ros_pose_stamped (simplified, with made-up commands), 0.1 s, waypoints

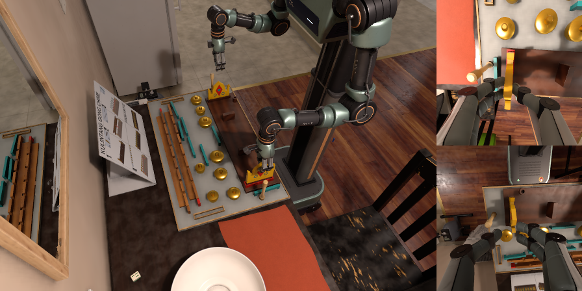R 343 -260 967, 1 5 -100, 0 100 5, 23, tips 0 -21 145, 12 19 146, -12 19 146. L 347 292 895, 0 2 -100, 0 -100 -2, 6, tips 0 10 145, 12 -13 146, -12 -13 146. Base. Camera 702 856 1800, -19 -60 -77, -95 31 0
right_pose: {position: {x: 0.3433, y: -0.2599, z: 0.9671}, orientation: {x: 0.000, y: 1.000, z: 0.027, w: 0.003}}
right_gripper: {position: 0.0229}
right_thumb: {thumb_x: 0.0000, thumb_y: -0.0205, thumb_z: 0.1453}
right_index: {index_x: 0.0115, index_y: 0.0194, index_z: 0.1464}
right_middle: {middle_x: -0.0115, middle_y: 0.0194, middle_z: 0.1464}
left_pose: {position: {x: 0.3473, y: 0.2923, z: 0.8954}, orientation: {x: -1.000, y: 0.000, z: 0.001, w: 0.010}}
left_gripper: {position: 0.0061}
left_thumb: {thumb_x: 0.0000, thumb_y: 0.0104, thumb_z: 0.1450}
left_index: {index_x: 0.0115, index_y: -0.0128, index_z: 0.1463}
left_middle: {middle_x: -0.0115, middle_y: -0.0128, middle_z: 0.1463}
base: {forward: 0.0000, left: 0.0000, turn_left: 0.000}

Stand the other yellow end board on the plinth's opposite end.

right_pose: {position: {x: 0.3430, y: -0.2599, z: 0.9672}, orientation: {x: 0.000, y: 1.000, z: 0.025, w: 0.001}}
right_gripper: {position: 0.0226}
right_thumb: {thumb_x: 0.0000, thumb_y: -0.0208, thumb_z: 0.1452}
right_index: {index_x: 0.0115, index_y: 0.0195, index_z: 0.1463}
right_middle: {middle_x: -0.0115, middle_y: 0.0195, middle_z: 0.1464}
left_pose: {position: {x: 0.3471, y: 0.2916, z: 0.8920}, orientation: {x: -1.000, y: 0.000, z: -0.002, w: 0.019}}
left_gripper: {position: 0.0000}
left_thumb: {thumb_x: 0.0000, thumb_y: -0.0100, thumb_z: 0.1338}
left_index: {index_x: 0.0115, index_y: 0.0034, index_z: 0.1388}
left_middle: {middle_x: -0.0115, middle_y: 0.0034, middle_z: 0.1388}
base: {forward: 0.0000, left: -0.0002, turn_left: 0.000}
